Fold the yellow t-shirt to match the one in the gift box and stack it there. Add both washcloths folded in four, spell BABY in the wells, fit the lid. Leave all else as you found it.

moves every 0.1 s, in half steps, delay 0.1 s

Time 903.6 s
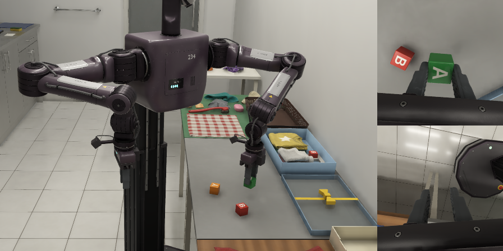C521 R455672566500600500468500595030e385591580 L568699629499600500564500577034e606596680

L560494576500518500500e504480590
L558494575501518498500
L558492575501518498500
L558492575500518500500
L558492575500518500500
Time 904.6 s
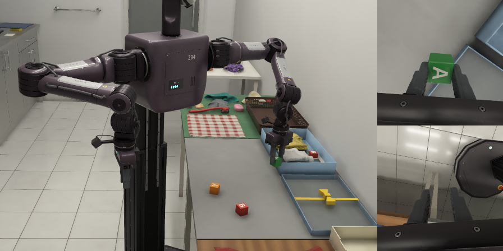C521 R455672566500600500468500595030e385591580 L601695669499600500586501551034e597592733

L567500562501518498500
L565500563500518500500
L565500563500518500500
L565500563500518500500
L565500563501520498500
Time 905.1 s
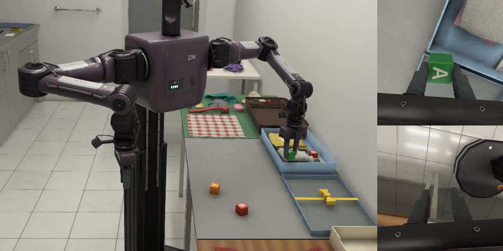C521 R455672566500600500468500595030e385591580 L620696687499600500594501535034e590593744

L566498561501520498500
L564498561500518500500
L566500561500518500500
L566500561501518498500
L563498563501518498500
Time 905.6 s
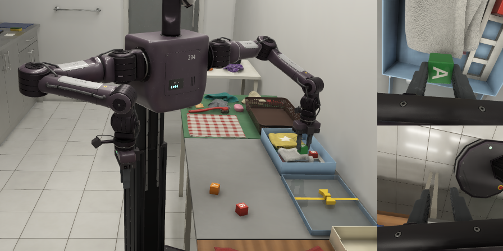C521 R455672566500600500468500595030e385591580 L640696705499600500599501517034e589592745

L563498563501518498500
L562502560501518498500
L552510541
L540520525502504501500
L534524516
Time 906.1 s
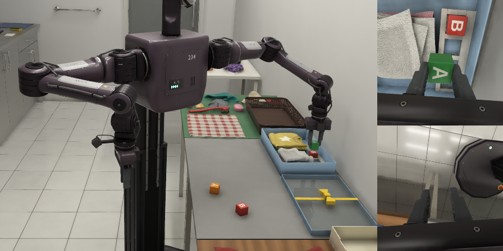C521 R455672566500600500468500595030e385591580 L655698718500600500600500505034e593592741

L530526512
L516528509e517504468
L503528503e512502477
L497526501
L496528500
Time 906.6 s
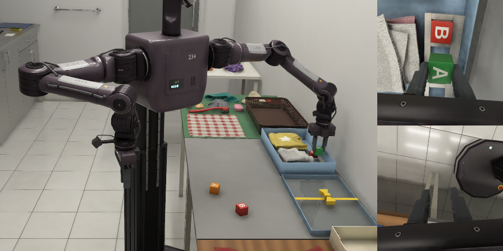C521 R455672566500600500468500595030e385591580 L660707720499600501600501505034e599594730

L497528501
L498526499
L498516499
hold
hold
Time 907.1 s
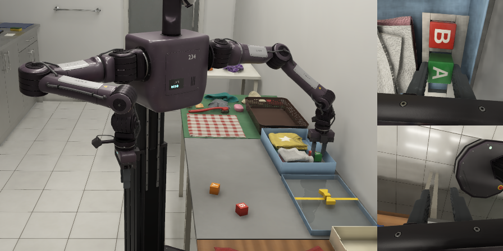C521 R455672566500600500468500595030e385591580 L660713720499600501600501505034e600597727

hold
hold
hold
L494496498
hold
hold
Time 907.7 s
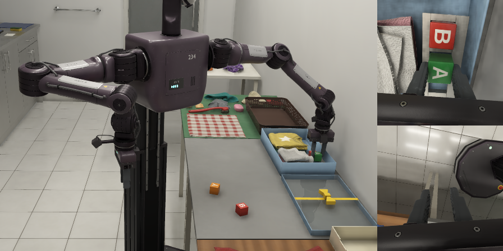C521 R455672566500600500468500595030e385591580 L660712720500600501600500505034e600596728

hold
L498500499
L498502499498500499500
L498502499
L499502502
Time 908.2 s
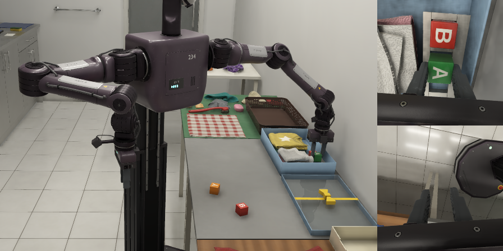C521 R455672566500600500468500595030e385591580 L660713720500600500600500505034e600597727

L497504501
L497506501
L498506499
L498506499
L497506501
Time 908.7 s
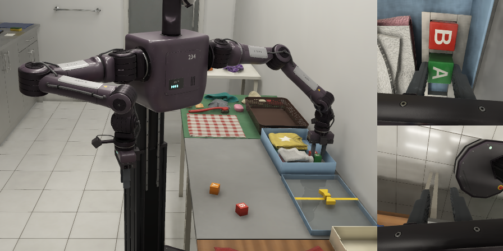C521 R455672566500600500468500595030e385591580 L660715720500600500600500505034e601598726

L497508501
L497508501
L498506499
L498498499
hold
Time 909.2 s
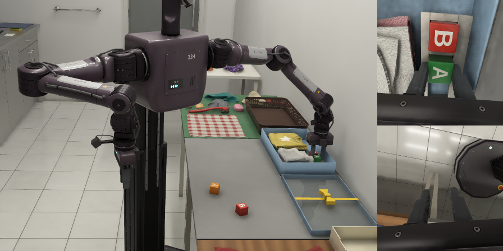C521 R454672566500600500468500595030e385591580 L660717720500600500600500505034e601599725

L499498502
hold
hold
hold
L497498501499500497510
L497498501499500497506
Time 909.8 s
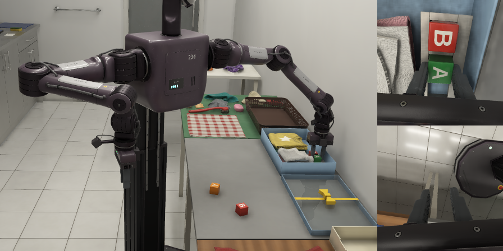C521 R455672566500600500468500595030e385591580 L660717720500600500600500504034e601598725

hold
L496494498
L496478498
L498462499
L497454501
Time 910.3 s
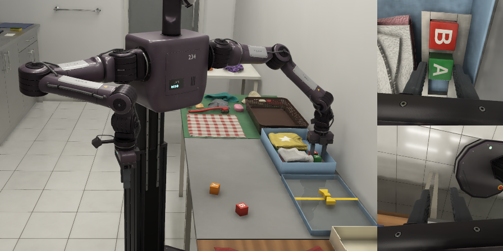C521 R455672566500600500468500595030e385591580 L660714719501600499600499505040e600597727

L496452500
L497452501
L497456501
L497474501
L498490499
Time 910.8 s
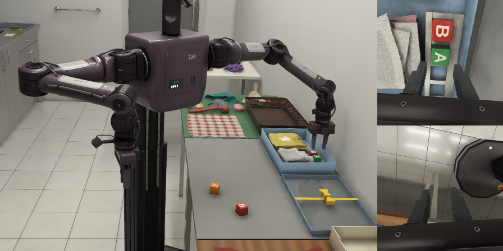C521 R455672566500600500468500595030e385591580 L660702720501600499600499505040e597593734

hold
hold
L476488479500498500503
L454478460502496501504
L445472449
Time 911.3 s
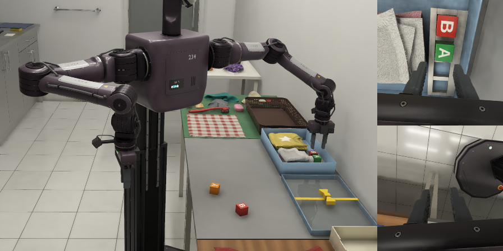C521 R455672566500600500468500595030e385591580 L656700715500600500600500506040e595592738

L444474447500498500505
L439484438499496502500
L434496428499494502500
L430500424500492500500
L430500424500492500500
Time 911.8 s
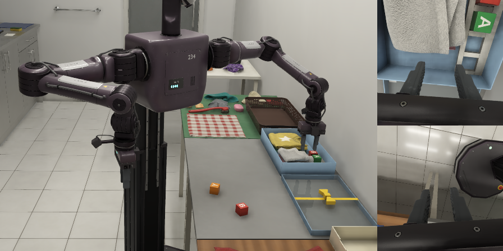C521 R455672566500600500468500595030e385591580 L641697699500600500600500510045e592592742

L430500424499494502500
L430500424499494502503
L430500424500494500500
L430500424500494500504
L430500424500492500500
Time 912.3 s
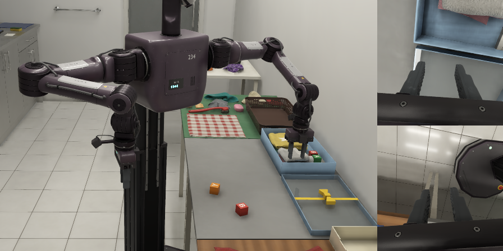C521 R455672566500600500468500595030e385591580 L622697678500600501599500516045e595592738

L430500424498492499505e532498448
L430500424498494499500
L432498424500494500500
L431504426499492502500
L433506425499490502500e528504421
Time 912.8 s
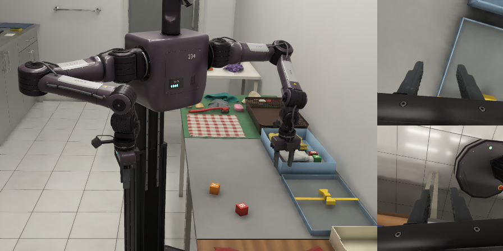C521 R455672566500600500468500595030e385590580 L601697655500600500597500523050e604593720

L434506428500490500500e524504410
L436506429500490500503
L434506430500490500500
L434506428498490499500
L434508428498490499500
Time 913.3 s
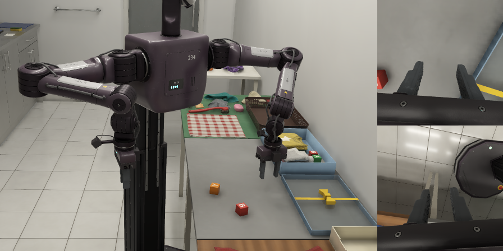C521 R455672566500600500468500595030e385591580 L585699636500600501595500532050e607595700

L436508429500490500500
L434506430499490502500
L436506430499490502500e477514408
L445512443500492500500
L454518453498494499503
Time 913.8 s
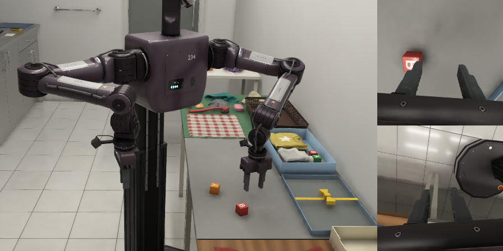C521 R455672565500600500468500595030e385591580 L566702615500600501591500541053e603601670

L458522461498494499500
L462520465500494500500
L477512478
hold
hold
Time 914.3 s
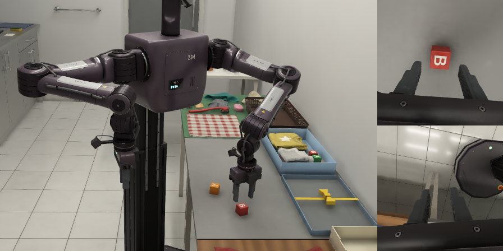C521 R454673565500600500468500595030e385591580 L558707607500600501589499545056e598605661

hold
hold
hold
hold
hold
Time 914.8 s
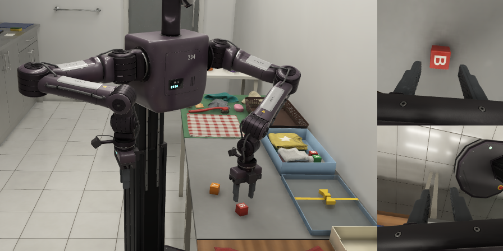C521 R455672566500600500468500595030e385591580 L558707607500600501590500545056e598605661

hold
L502500505
hold
hold
hold
L498520504498500499496
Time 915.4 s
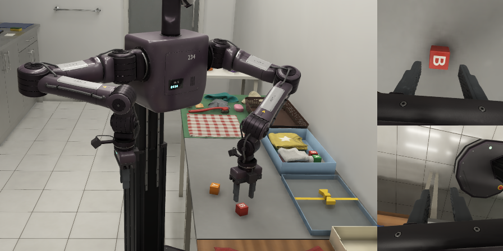C521 R455672566500600500468500595030e385591580 L559707608500600500590500545056e598605661

L498538504497502501495
L498538504
L501528503
L499526502
L499524502
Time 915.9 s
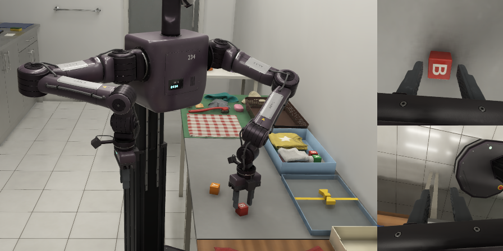C521 R455672566500600500468500595030e385591580 L558715608500600500590501544051e597609661

L501514503
L501504503
hold
hold
hold
L501498503500500500495
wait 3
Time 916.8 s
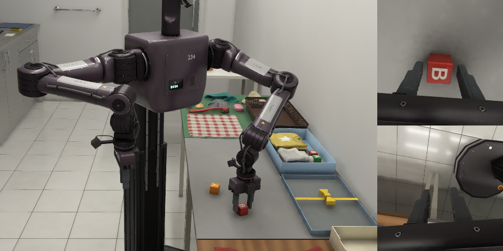C521 R454673566500600500468500595030e385591580 L559718608500600500590501544051e596611660

hold
L499500502500500500495
hold
L498498504500500500495
hold
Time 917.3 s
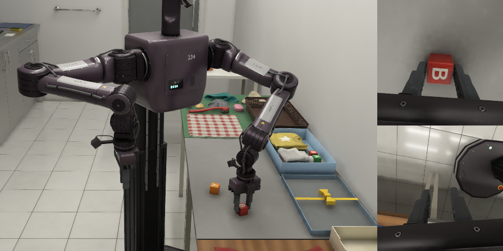C521 R454673566500600500468500595030e385591580 L558718608500600500590500544036e596611660

L501498503500500500495
hold
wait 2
L501500503498500499495
hold
L501500503500500500504
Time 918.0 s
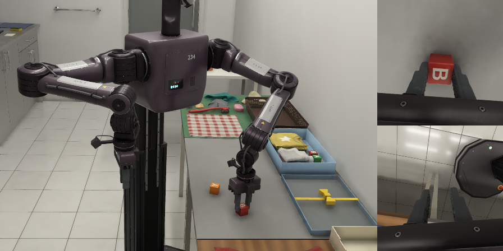C521 R454673566500600500468500595030e385591580 L559718608500600500590500544034e596611660

hold
L498494504
L501468507
L508442512
L522446526502502501500
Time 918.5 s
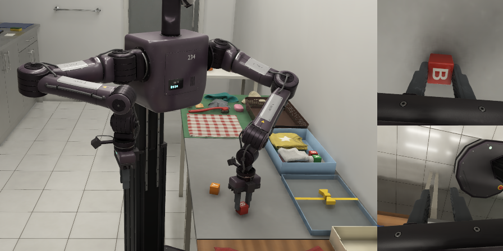C521 R455673565500600500468500595030e385591580 L559715608500600500590500544034e597609661

L535462540502506501500
L541470547500506500500e523472544
L540470549500506500500e523472550
L539470548500506500500e520472551
L540472549500506500500
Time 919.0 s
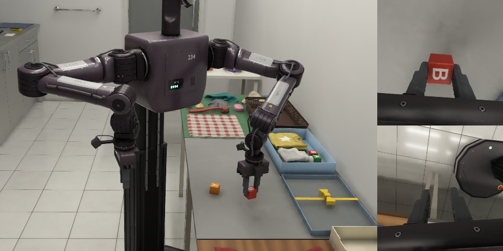C521 R455672566500600500468500595030e385591580 L567704618500600500592500540034e603601673

L552480558500508500500
L561486568500510500500
L565490574500510500500
L564492576500508500500
L565492574500508500500
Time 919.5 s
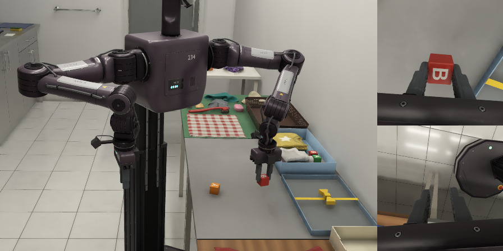C521 R455672566500600500468500595030e385591580 L582699634500600500595500532034e608595695

L564490571500510500500
L564490571503510499500
L563490573501508498500
L565490574500508500500
L565490574500508500500
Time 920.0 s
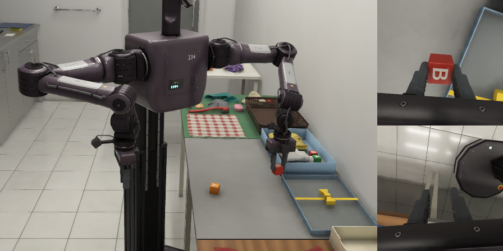C521 R455672566500600500468500595030e385591580 L602696656500600500597500524034e602592723

L565494568500508500500
L567498564500508500500
L567500564501508498500
L567500564501506498500
L567500564500506500500
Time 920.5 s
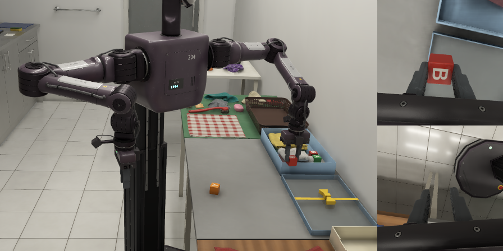C521 R455672566500600500468500595030e385591580 L620696674500600500599500516034e596592736

L567500564500508500500
L567500564501508498500
L567500564501506498500
L566500561500506500500
L566498561500506500500
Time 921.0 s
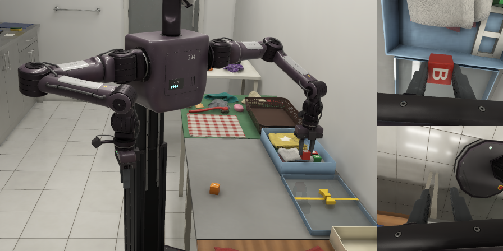C521 R455672566500600500468500595030e385591580 L637696690500600500599500510034e594592739

L566498561501506498500
L564500561501506498500
L551510545
L538520524501502498500e523500466
L531526515e524500462
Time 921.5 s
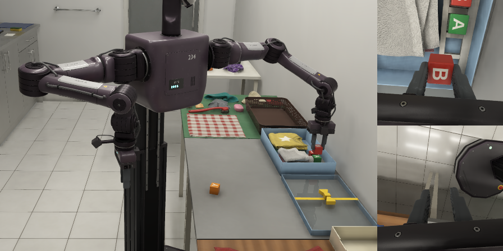C521 R455672566500600500468500595030e385591580 L655697705500600500600500505034e596593735

L530526512
L516526509500500500500
L502528505
L497528501
L496528500
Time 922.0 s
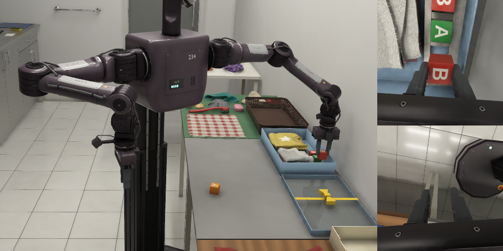C521 R455672566500600500468500595030e385591580 L661705708500600500600500505034e601594726

L496528500
L498528499
L497516501
hold
L497496501
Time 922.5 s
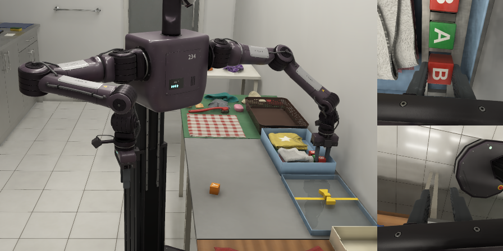C521 R455672566500600500468500595030e385591580 L661713708500600501600500505034e602597722

hold
hold
hold
L496498498
L495496496
